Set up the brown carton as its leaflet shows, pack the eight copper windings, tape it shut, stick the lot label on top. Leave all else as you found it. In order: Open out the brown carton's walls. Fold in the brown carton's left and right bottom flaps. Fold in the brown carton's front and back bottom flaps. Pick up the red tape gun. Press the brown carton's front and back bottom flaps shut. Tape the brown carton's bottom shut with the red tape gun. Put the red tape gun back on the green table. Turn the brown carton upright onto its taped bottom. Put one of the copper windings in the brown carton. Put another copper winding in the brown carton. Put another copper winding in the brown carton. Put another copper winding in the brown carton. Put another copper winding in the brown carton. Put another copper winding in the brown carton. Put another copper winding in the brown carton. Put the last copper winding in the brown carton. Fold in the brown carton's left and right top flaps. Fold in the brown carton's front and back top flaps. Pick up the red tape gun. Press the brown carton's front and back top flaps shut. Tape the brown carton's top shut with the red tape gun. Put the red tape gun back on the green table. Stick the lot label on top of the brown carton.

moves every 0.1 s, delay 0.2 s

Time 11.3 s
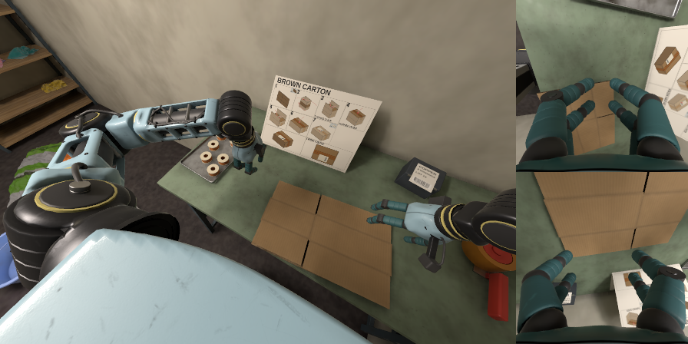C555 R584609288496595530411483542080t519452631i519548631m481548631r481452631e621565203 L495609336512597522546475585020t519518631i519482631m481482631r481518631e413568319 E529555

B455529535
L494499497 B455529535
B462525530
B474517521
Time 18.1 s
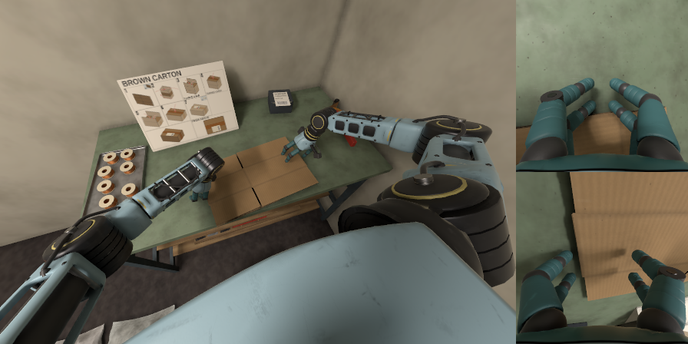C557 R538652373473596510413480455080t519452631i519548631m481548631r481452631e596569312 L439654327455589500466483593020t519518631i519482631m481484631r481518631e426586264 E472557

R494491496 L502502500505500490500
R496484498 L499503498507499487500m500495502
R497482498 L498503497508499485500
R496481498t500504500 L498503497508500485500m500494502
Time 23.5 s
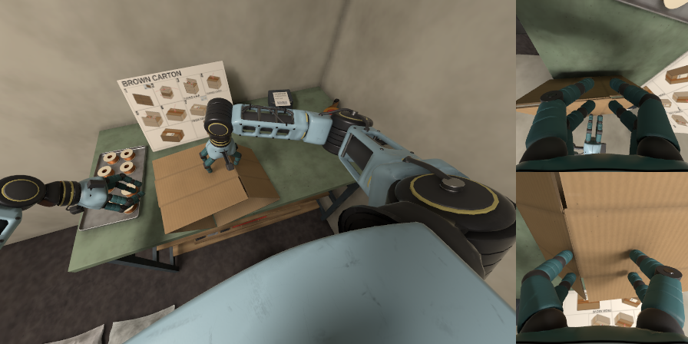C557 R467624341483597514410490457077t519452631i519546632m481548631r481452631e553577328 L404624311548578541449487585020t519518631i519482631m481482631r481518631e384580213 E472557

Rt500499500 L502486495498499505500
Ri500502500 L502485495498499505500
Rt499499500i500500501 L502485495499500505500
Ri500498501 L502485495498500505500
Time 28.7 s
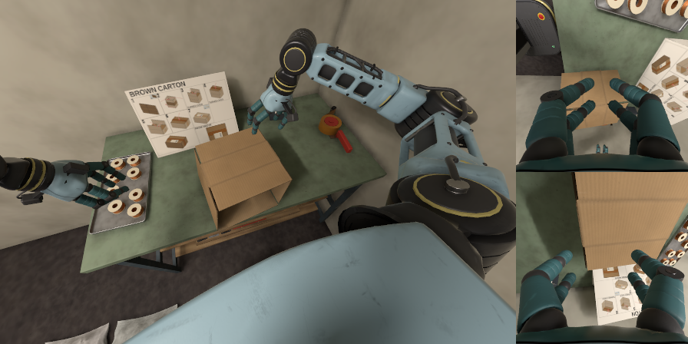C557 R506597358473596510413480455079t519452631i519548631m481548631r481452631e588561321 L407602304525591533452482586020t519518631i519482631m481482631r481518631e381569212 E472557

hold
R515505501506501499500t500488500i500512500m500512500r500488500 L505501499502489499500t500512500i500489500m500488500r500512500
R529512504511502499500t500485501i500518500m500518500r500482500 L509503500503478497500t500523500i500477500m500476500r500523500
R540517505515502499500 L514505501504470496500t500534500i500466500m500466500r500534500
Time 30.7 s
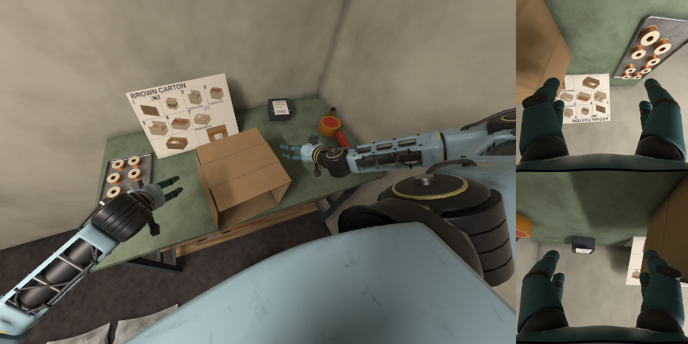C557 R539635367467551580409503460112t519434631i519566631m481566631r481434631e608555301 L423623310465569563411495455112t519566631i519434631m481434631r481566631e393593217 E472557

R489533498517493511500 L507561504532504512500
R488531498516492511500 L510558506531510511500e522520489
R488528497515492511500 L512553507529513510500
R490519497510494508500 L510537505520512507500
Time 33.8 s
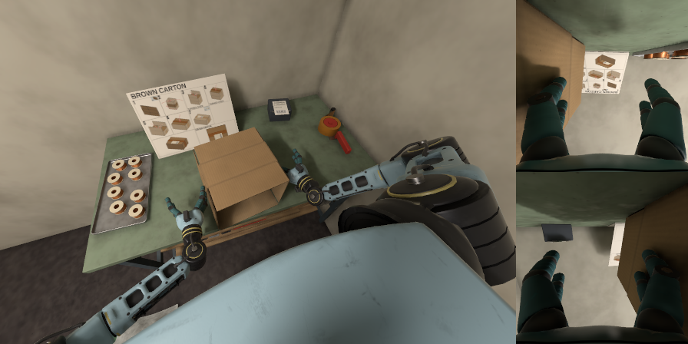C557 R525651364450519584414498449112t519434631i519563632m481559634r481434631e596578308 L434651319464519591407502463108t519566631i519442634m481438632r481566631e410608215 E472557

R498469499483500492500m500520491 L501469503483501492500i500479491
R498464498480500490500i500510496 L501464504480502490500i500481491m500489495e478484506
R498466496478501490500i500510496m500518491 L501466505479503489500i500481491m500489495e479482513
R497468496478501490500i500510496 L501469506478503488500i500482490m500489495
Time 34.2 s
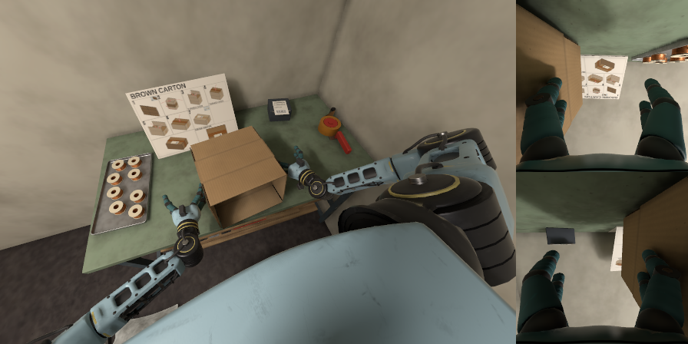C557 R526644364453536581413498451112t519434631i519563632m481564632r481434631e602568306 L434644320466536587407502463112t519566631i519436632m481436632r481566631e405605214 E472557

R497472497477501491500i500510496m500517491 L502472507478503488500
R497475498477501492500i500510496m500517492 L502475507477503489500m500490496
R497478497477501492500i500510496m500517492 L502477507477503489500
R496480497477501492500 L502480507477503489500
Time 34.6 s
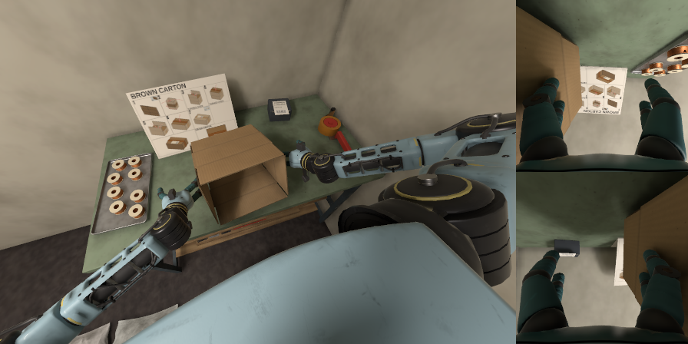C557 R527635364462560570411496454112t519434631i519565632m481566631r481434631e607557304 L433635322474560575407504464112t519566631i519433631m481434631r481566631e400599220 E472557

R495483496477500492500 L502483507478503489500
R495486497477500492500i500510495 L502486508478503489500i500486493
R496489497476500492500 L502489508478503489500
R496492497476501492500 L502491508477503490500
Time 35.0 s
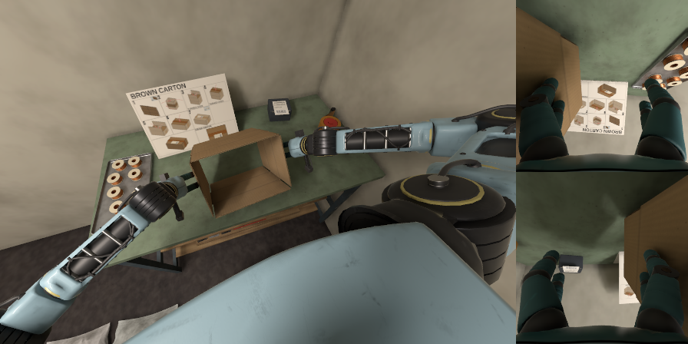C557 R528630364471580553409495458112t519434631i519565632m481567632r481434631e607555304 L433631324483580558406506465112t519566631i519433630m481434631r481566631e398594229 E472557

R496495497476501492500m500515491 L502495508477503490500
R496499497476501492500 L502498508477503490500i500486493m500489495
R496502498476501493500i500511495 L502501508477503490500
R496505498477502493500 L502504508477502490500
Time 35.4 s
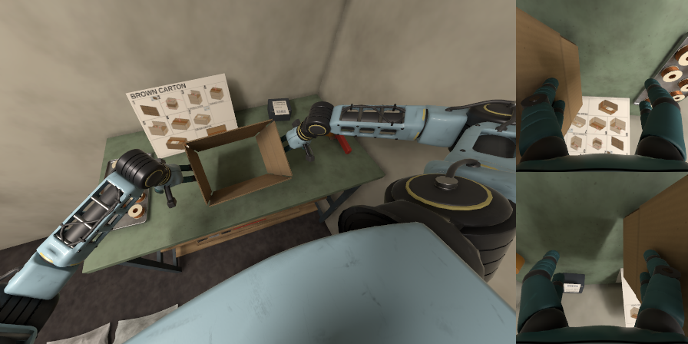C557 R529629363481594529408493461112t519434631i519565631m481567631r481434631e603557309 L432629326494594535406507466112t519566631i519433631m481435631r481566631e400591240 E472557

R496508498477502493500 L502508508477502490500
R496511498477502492500 L503511507477502490500i500487493
R496515498476501492500i500512494e466514525 L503515506478502491500m500489495
R495520499476501493500 L503520505478502491500i500487494
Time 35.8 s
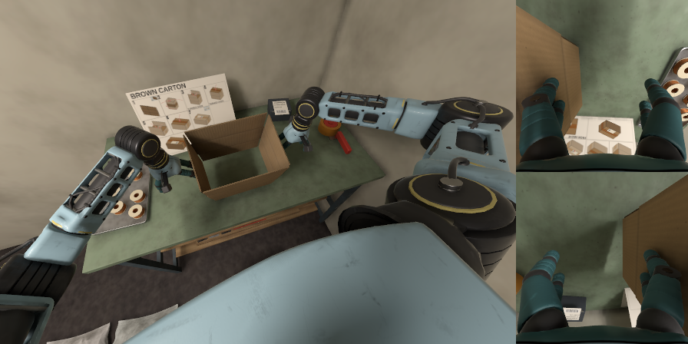C557 R529632363489599507407492465112t519434631i519565631m481567631r481434631e597560314 L432632328504599511406507466112t519566631i519433631m481435631r481566631e404588248 E472557

R500519500481500494500 L499518501482501493500
R508511502488500496500m500514492 L491510497489500495500m500488494
R516502504i500513494m500514493 L483502492495500498500m500488494
R522496505i500509496 L477497489
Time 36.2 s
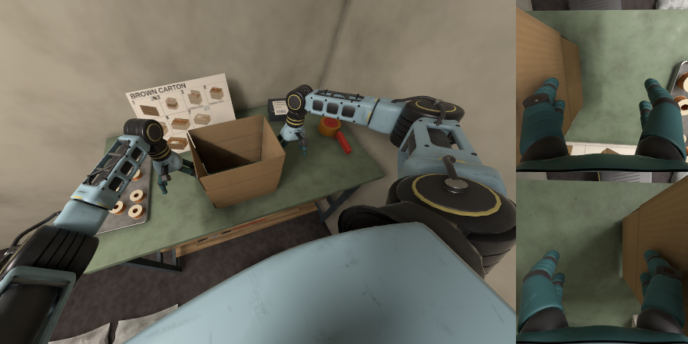C557 R530638362497598482406491468112t519434631i519566631m481568630r481434631e587565321 L432638328513598487406508466112t519566631i519432631m481434631r481566631e413583258 E472557

R521495504i500500501m500502500 L479496489i500498499m500501500
Ri500492504m500490505 L486498493i500509504m500508504
R505499501i500490504m500487506 L494499497i500512505m500509504
Ri500492503m500489505 Lm500507503
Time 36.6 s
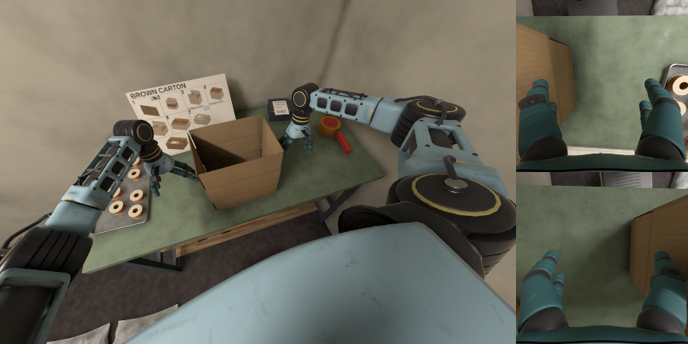C557 R536638365498598479405491468112t519434631i519574628m481577626r481434631e587565321 L425638326515598485406509466112t519566631i519423627m481427628r481566631e411583258 E472557

Lm500504502
Ri500498501m500497502
hold
R500499498 Li500501501
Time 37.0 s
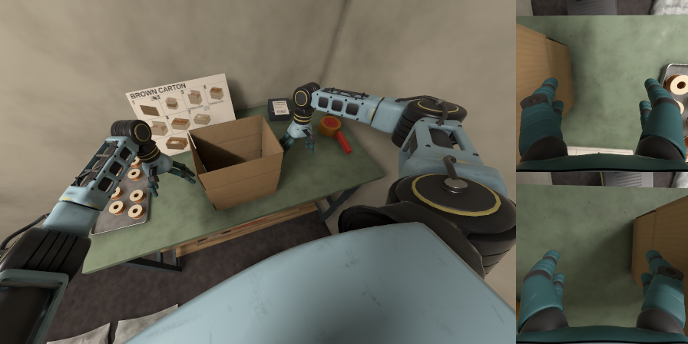C557 R537638365498598479405492468112t519434631i519567630m481567630r481434631e587565320 L424638326514598484406508466112t519566631i519433630m481433631r481566631e411583257 E472557

R500499498
L500499497
hold
hold
hold
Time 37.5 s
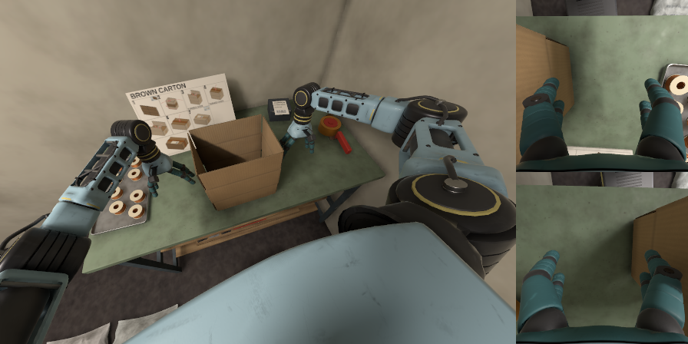C557 R537638365498598479405492468112t519434631i519566631m481566631r481434631e587565320 L424638326514598484406508466112t519566631i519434631m481434631r481566631e410583257 E472557

hold
B500501499
B500502496
R499499498 B501504492
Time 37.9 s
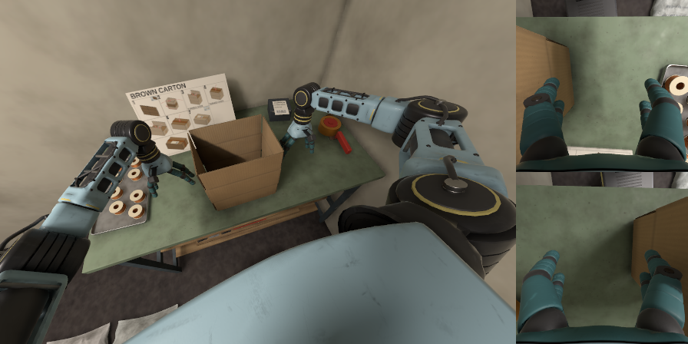C557 R537638365498598479405492468112t519434631i519566631m481566631r481434631e587564320 L424637325514598484406508466112t519566631i519434631m481434631r481566631e410583257 E472557

B501506488
B501507485
B501508484
B502507485
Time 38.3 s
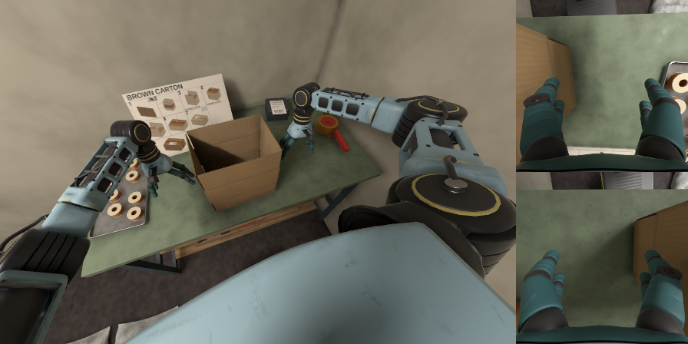C557 R537638365498598479405492468112t519434631i519566631m481566631r481434631e587564320 L424637325514598484406508466112t519566631i519434631m481434631r481566631e410583257 E472557

B502506487
B501504491
hold
B500501498
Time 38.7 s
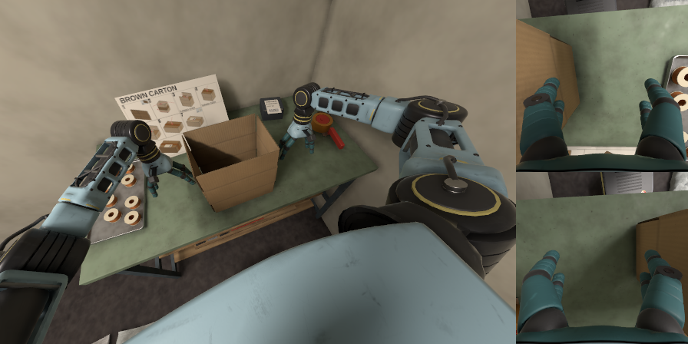C557 R537638365498598479405492468112t519434631i519566631m481566631r481434631e588565320 L425637326514598484406508466112t519566631i519434631m481434631r481566631e411583257 E472557

L500499498
R500499498 B500502497
B500502496
B501503494
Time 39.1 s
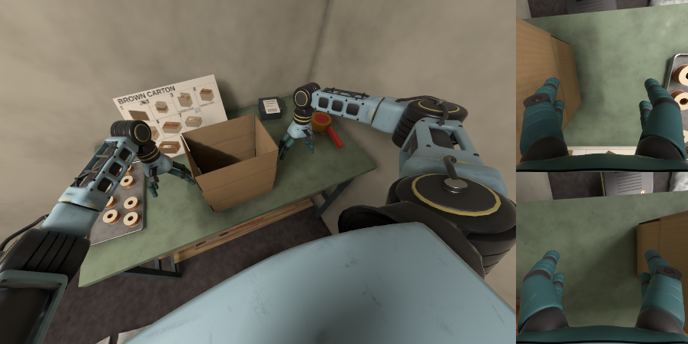C557 R537638365498598479405492468112t519434631i519566631m481566631r481434631e587564320 L424637326514598484406508466112t519566631i519434631m481434631r481566631e410583257 E472557

B501503493
B501504492
B500504492
B501504492
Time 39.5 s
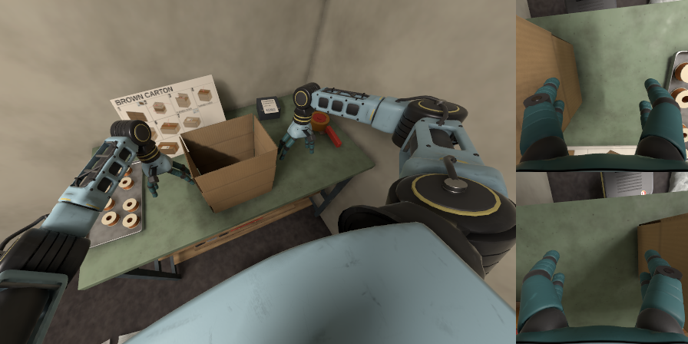C557 R537638365498598479405492468112t519434631i519566631m481566631r481434631e587564321 L424637326514598484406508466112t519566631i519434631m481434631r481566631e411583257 E472557

B501504491
B501505491
B500504492
B500504493
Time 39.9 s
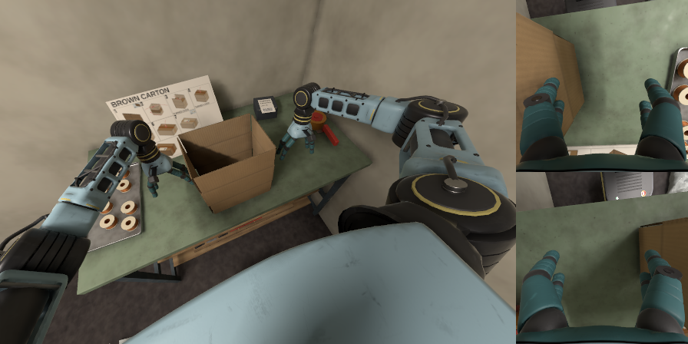C557 R537638365498598479405492468112t519434631i519566631m481566631r481434631e587564320 L424637326514598484406508466112t519566631i519434631m481434631r481566631e410583257 E472557

B501503493
B501503494
B500502495
hold
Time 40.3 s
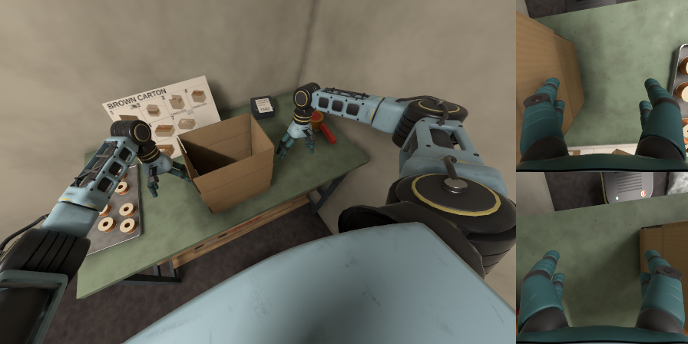C557 R537638365498598479405492468112t519434631i519566631m481566631r481434631e587564321 L425637326514598484406508466112t519566631i519434631m481434631r481566631e411583257 E472557

B500501498
hold
hold
hold
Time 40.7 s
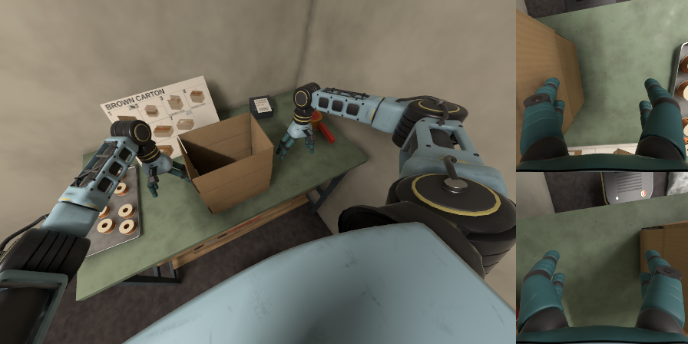C557 R537638365498598479405492468112t519434631i519566631m481566631r481434631e587564321 L424637326514598484406508466112t519566631i519434631m481434631r481566631e410583257 E472557

Le498494502
Le492485503
L500499498e487476505
Le486470506
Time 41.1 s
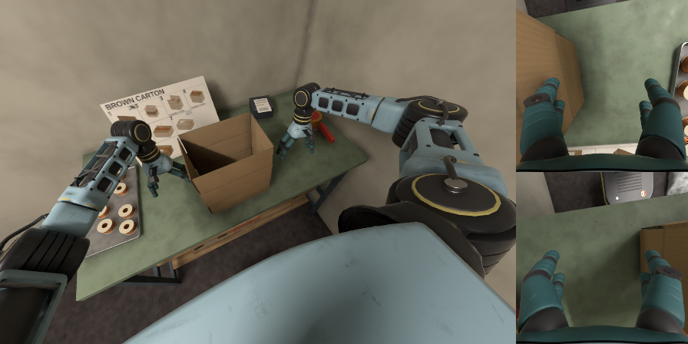C557 R537638365498598479405492468112t519434631i519566631m481566631r481434631e587565320 L425638326514598484406508466112t519566631i519434631m481434631r481566631e409581257 E472557

Le488468507
Le491467508
Le494465508
Le498466510
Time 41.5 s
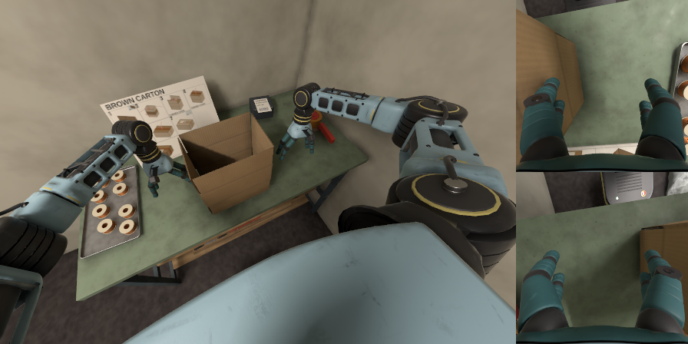C557 R537638365498598479405492468112t519434631i519566631m481566631r481434631e587564320 L425638326514598484406508466112t519566631i519434631m481434631r481566631e406574258 E472557

Le502467511
Le505468510
Le507474510
hold
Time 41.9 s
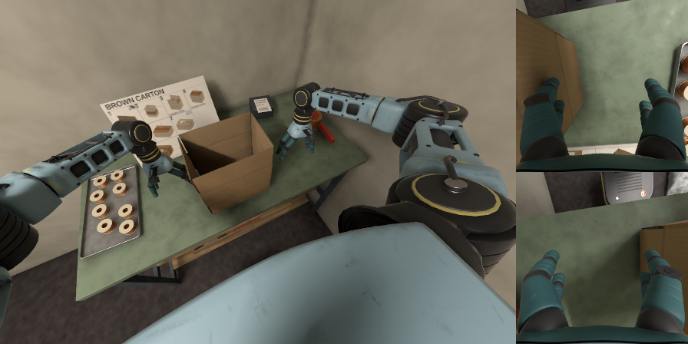C557 R537638365498598479405492468112t519434631i519566631m481566631r481434631e587564320 L425638326514598485406508466112t519566631i519434631m481434631r481566631e404560262 E472557

hold
hold
hold
R493479503506498505500 L498480496507498501500
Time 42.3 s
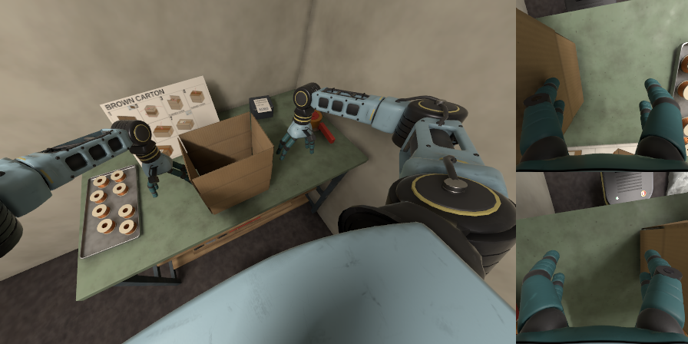C557 R537638365498598479405492468112t519434631i519566631m481566631r481434631e587564320 L424637326514598484406508466112t519566631i519434631m481434631r481566631e405555263 E472557

R486460507511496510500 L497461494515496501500
R481444510516494514500 L496444492521495501500e460457461
R479439510517494515500 L496440490523495501500e465458459
R479438511517494515500 L496439490523495501500e471462458
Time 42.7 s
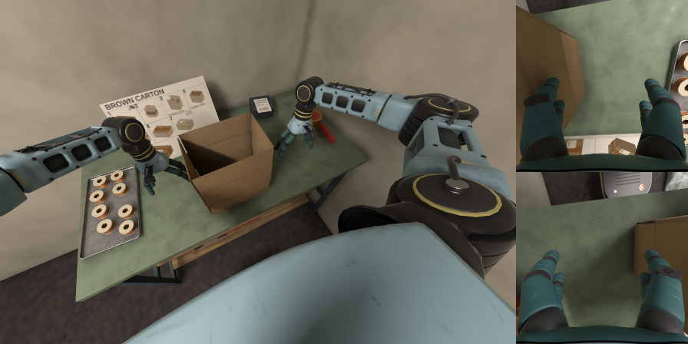C557 R533628367490599489408487464112t519434631i519566631m481566631r481434631e591561318 L424628325513599498407511464112t519566631i519434631m481434631r481566631e397547255 E472557

R479439513517494515500 L497440492522495501500e476468457
R479441514517494515500 L497440493522495501500
R480444513516494515500 L497444494521495501500
R485460508512496511500 L498460495515496501500
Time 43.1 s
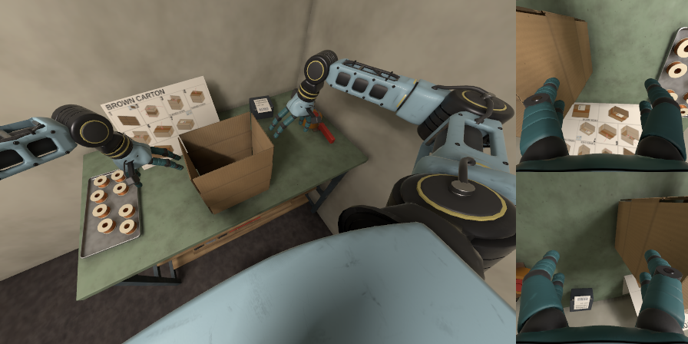C557 R526607372474596507414480454112t519434631i519566631m481566631r481434631e596556316 L423608324510596525409519463112t519566631i519434631m481434631r481566631e388535241 E472557

R492478503 L499478496
hold
hold
hold
